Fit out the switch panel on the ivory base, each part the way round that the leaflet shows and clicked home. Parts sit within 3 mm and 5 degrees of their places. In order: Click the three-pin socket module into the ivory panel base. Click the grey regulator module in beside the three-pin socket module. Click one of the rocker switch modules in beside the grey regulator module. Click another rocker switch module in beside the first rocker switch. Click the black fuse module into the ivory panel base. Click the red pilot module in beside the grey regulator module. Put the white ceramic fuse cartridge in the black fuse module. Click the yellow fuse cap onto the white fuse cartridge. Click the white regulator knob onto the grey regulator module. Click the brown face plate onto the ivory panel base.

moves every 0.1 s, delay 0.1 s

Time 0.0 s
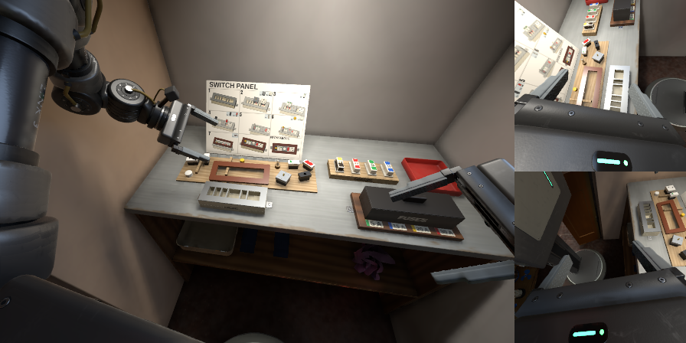C544 R551567288422562504499492600110e648556250 L465585370579560513488537408110e435497331

hold
R500498500 L500498500
R500495500e500495500 L500494500e500495500
R500489500e500489500 L500489500e500489500
R500483500e500483500 L500483500e500483501
R500478499e500478500 L499478499e500478500
R500473499e500475501 L499473499e500474499
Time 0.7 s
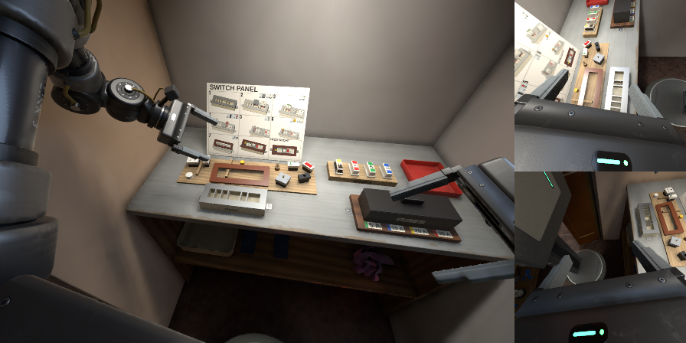C544 R551567288422562504499492600110e648556250 L465585370579560513488537408110e435497331

R500470500e500472501 L500470500e500472497
R500473500e500475501 L500473500e500475498
R500477500e500477500 L500477500e500477499
R500479500e500478500 L500479500e500479501
R500478500e500478500 L500479500e500478501
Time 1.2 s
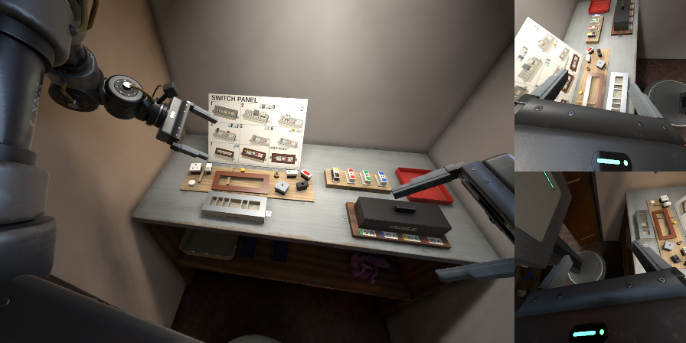C544 R551565288422562504499492600110e648555250 L465583370579560513488537408110e435496330

R500477499e500477500 L500477500e500477500
R499476499e500476500 L500476499e500476500
R499476500e500475500 L500475499e500476500
R500477500e500477500 L500477500e500477501
R500476500e500476500 L500476500e500476500
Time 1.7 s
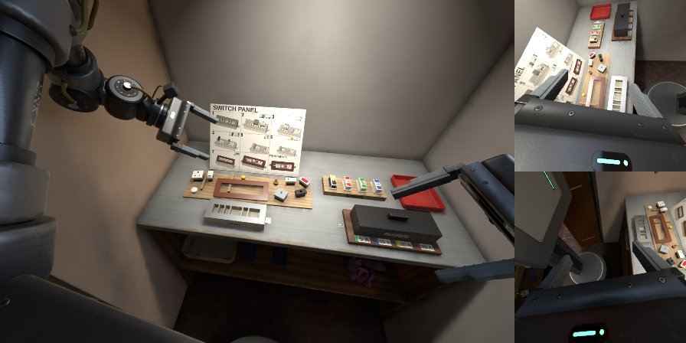C544 R551565288422562504499492600110e648554250 L465583370579560513488537408110e435495330

R500476500e500476500 L500476500e500476500
R500476500e500476500 L500477500e500477500
R500478500e500478500 L500478500e500478501
R500477500e500477500 L500477500e500477500
R500477500e500477500 L500477500e500477500
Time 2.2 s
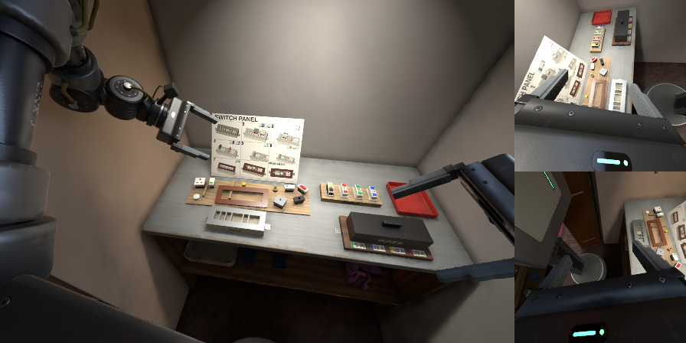C544 R551565288422562504499492600110e648555250 L465584370579560513488537408110e435496330

R500477500e500477500 L500477500e500477500
R500478499e500478499 L500478500e500478501
R500481499e500479499 L500481500e499480502
R500486500e501483498 L499486499e499484503
R500492500 L499492500e500491502
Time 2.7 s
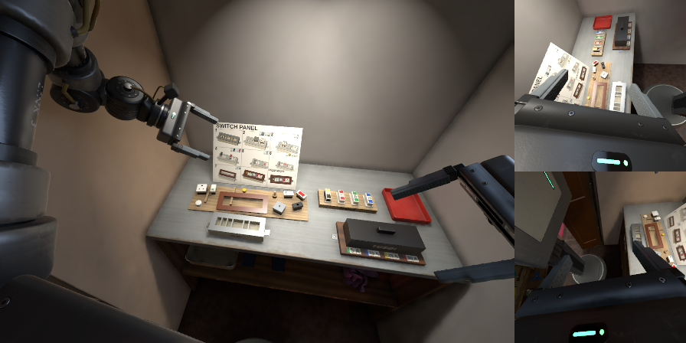C544 R551566288422562504499492600110e648555250 L465585370579560513488537408110e435496331

L500497500e500497501
hold
hold
hold
hold
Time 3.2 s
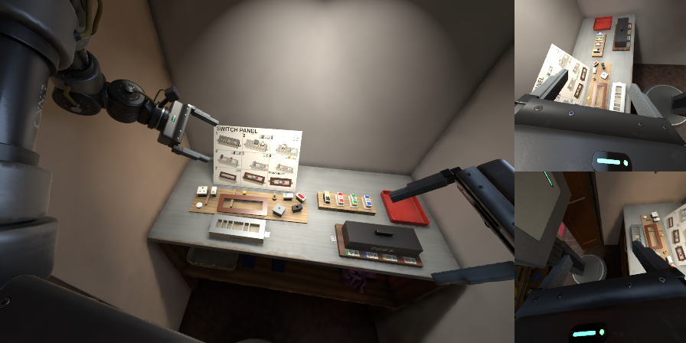C544 R551567288422562504499492600110e649556249 L465586370579560513488537408110e435497331

L497504506501502500500e491503502
L495510512503504501500e483508505
L493516516505509502500e483516510
L492520517507513504500e489522514
L492520515508516505500
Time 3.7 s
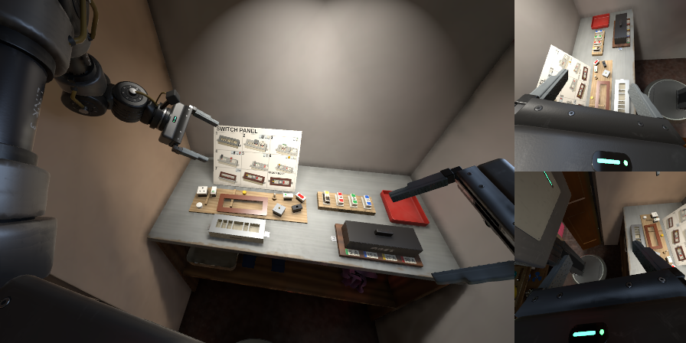C544 R551567288422562504499492600110e649556250 L464590374579561509479541411110e430500333

L494518512508517506500
L494515509508516507500
L494513508508516507500
L493512508509516508500
L492513509509515509500
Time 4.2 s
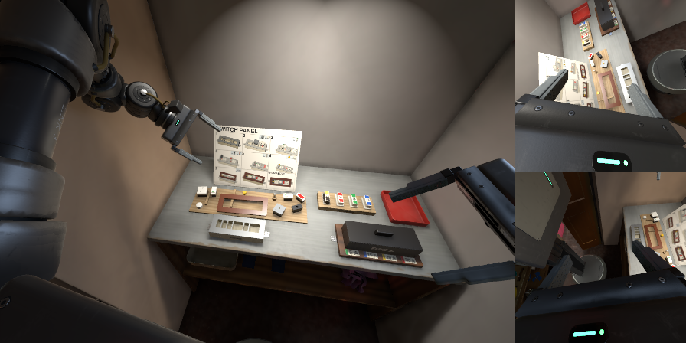C544 R551567288422562504499492600110e648556250 L460599380572570496449549429110e430512340

L492514510509514511500
L492514511509513512500
L492512511509513512500
L492511510509513513500
L490512511509512514500
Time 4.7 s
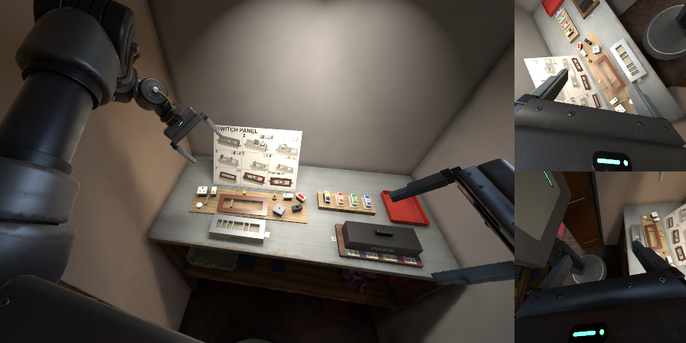C544 R551567288422562504499492600110e649556249 L456605385555583493425545451110e438516342

L489513511508511515500
L489512512508511515500
L489511512507511516500
L489511512507510517500
R500500500 L488511511506509517500
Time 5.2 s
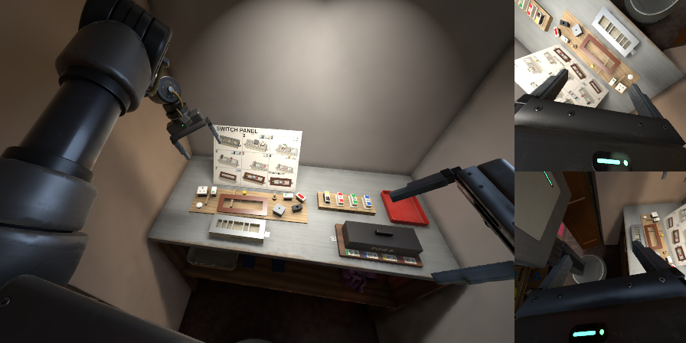C544 R551567288422562504499492600110e649556249 L451611391533594496410531470110e448518342

L488511511505509517500
L487511511504509518500
L487511512503509519500
L486511511502509519500
L486511511501510519500
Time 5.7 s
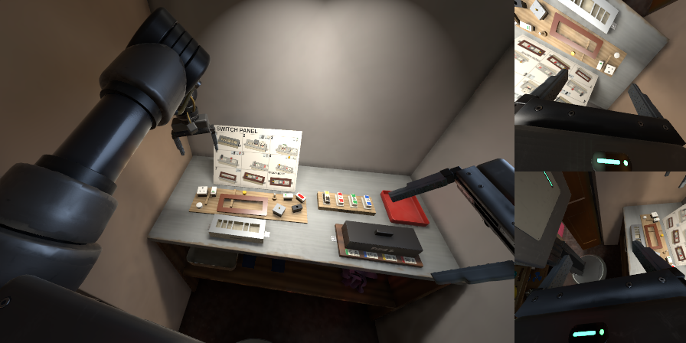C544 R551567288422562504499492600110e649556250 L445616396503600500401503487110e462524341

L487510510500510519500
L487511509499510519500
L487511509498510519500
L487511508496510518500
L488511507495510518460
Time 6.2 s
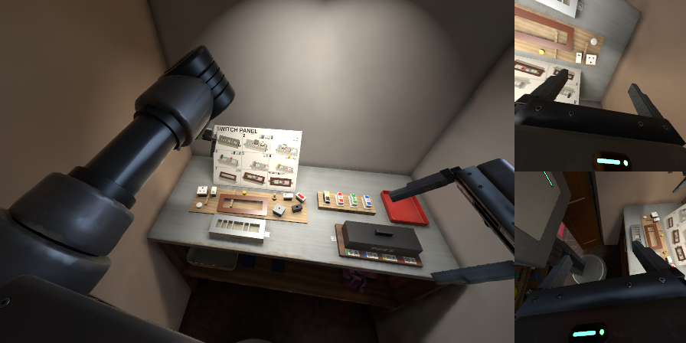C544 R551567288422562504499492600110e648556250 L438621401472596501404472504110e471536340

L488511506494511517460
L490512506494512517460
L490511505493512516500
L491512505492512516469
L491511504491512515500
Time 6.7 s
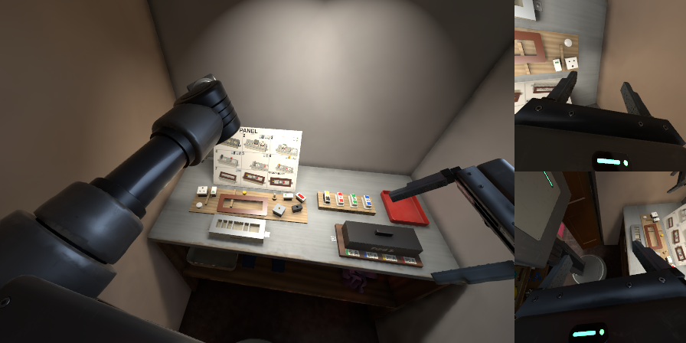C544 R551567288422562504499492600110e648556249 L433627404446584499419448526073e473549341

L492511504491513514500
L493511503490513513500
L494511503490514513500
L494511503490514512500
L495510503490514511500
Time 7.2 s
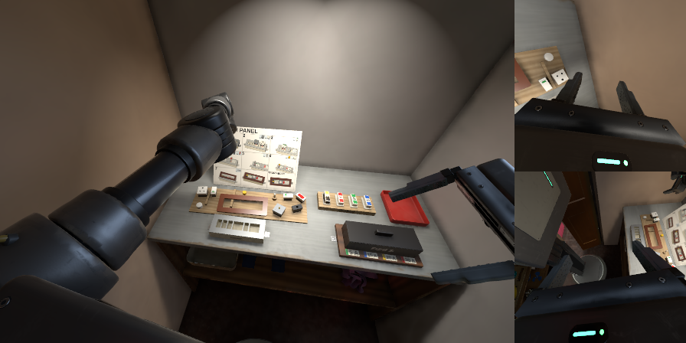C544 R551567288422562504499492600110e649556249 L430633406426568501443438554064e471564342

L497506502494509507500
hold
hold
L500500500500500500500
hold
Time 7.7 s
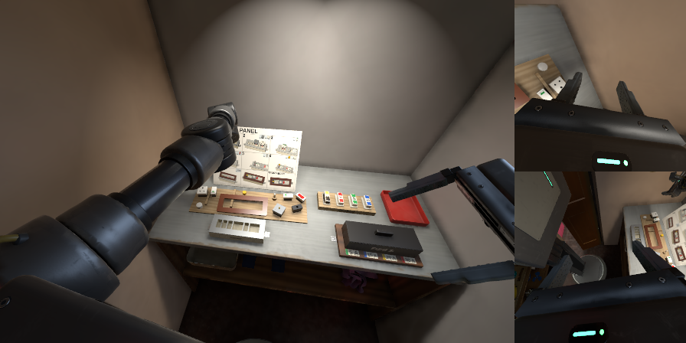C544 R551567288422562504499492600110e649556250 L429635407423563504452438562064e471568341

hold
hold
hold
Le506498498
Le510497496
Le514495495
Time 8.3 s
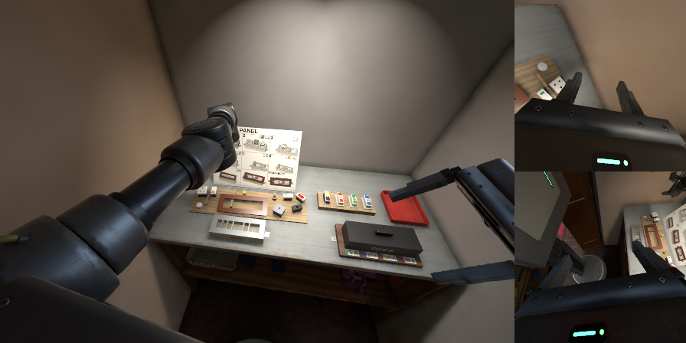C544 R551567288422562504499492600110e649556249 L429635407423563503452438562064e471568341

L499501500498503502500
L497505501494509506500
L496510503490514509500e497523497
L496511504489516509500e492526498
L496511504489516509500e490525498
